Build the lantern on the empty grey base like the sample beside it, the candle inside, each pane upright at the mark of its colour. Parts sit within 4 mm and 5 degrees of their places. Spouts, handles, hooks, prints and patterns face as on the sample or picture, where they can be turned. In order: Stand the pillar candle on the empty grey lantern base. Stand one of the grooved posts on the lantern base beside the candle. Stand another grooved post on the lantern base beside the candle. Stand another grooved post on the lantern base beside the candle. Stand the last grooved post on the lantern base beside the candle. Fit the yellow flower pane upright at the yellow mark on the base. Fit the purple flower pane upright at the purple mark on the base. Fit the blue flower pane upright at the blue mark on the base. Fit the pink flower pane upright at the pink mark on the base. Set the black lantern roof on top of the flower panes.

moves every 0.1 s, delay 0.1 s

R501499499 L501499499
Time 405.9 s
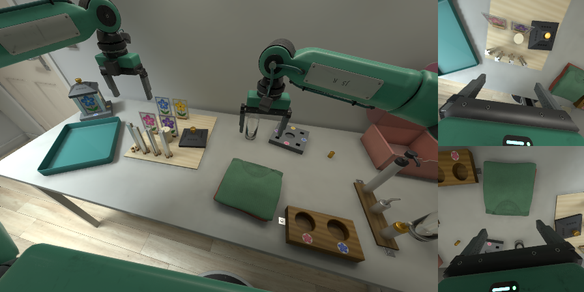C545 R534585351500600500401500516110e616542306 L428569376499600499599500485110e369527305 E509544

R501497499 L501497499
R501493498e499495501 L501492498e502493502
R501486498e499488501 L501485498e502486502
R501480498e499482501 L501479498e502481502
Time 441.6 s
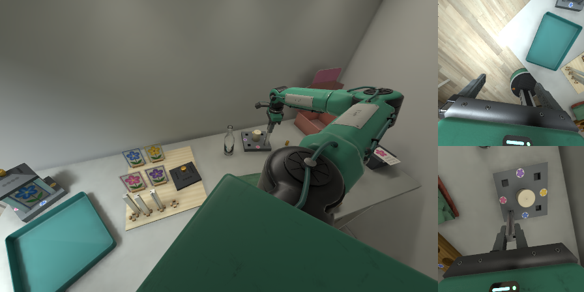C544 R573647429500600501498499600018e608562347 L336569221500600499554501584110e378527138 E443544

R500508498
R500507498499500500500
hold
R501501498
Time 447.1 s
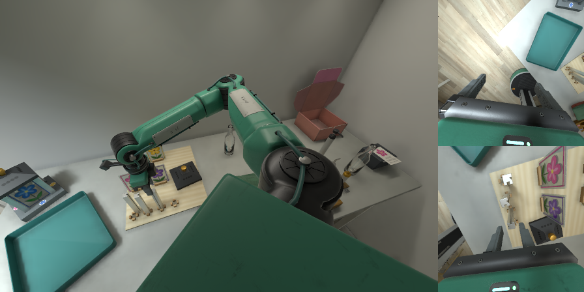C544 R436637330500600501472499596036e512566381 L337569220500600499554500584110e379527138 E443544

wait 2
R501499500
R501500500
R501506500
R502514499500501501500
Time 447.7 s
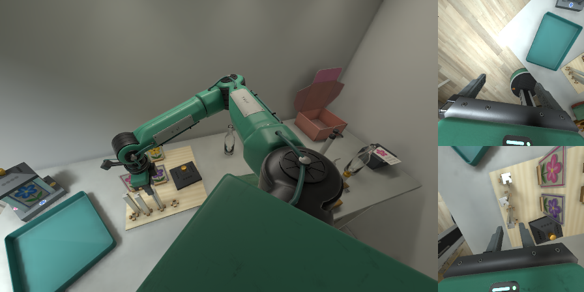C544 R437637331500600501472499596036e513566381 L337569220500600499554500584110e379527138 E443544

R502523499
R501528500
R501521500
R501511500
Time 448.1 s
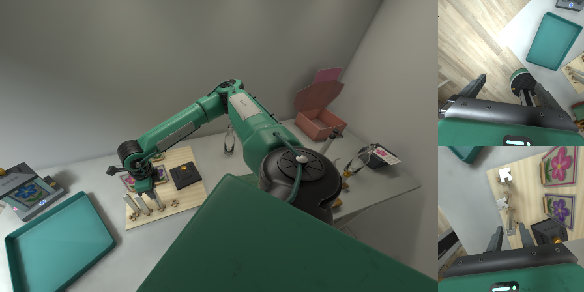C544 R437647331500600501473499596036e512571381 L337569220500600499554500584110e379527138 E443544

R501504500500500500500
hold
hold
R501499500500500500464
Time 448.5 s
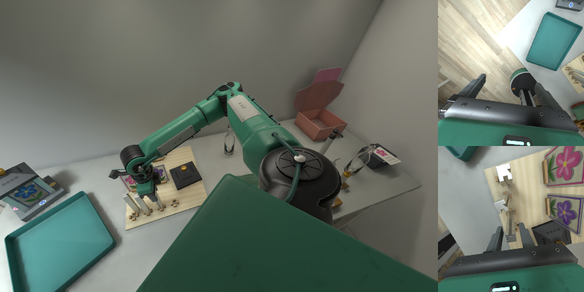C544 R437650331500600501473499596036e512572381 L337569220500600499554500584110e379527138 E443544

hold
hold
hold
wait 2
R501491499
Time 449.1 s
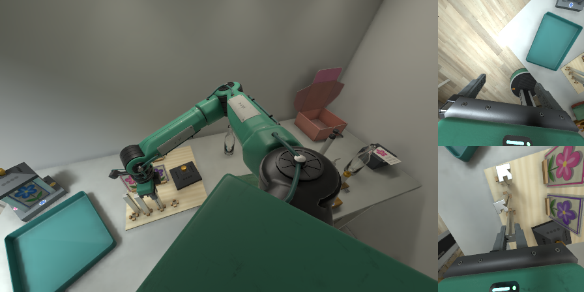C544 R437650331500600501473499596018e512572381 L337569220500600499554500584110e379527138 E443544

R501481500
R501469500e502485502
R502460500e502479502
R503452501
